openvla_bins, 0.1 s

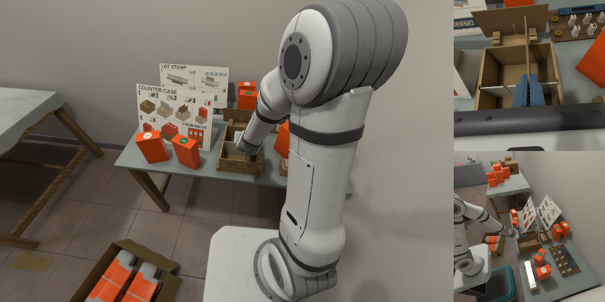R 96 -67 775, 11 -18 98, 99 11 -9, 2. Base. Camera 750, 0 -62 -78

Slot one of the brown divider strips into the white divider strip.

128 135 136 128 128 128 1 128 128 128
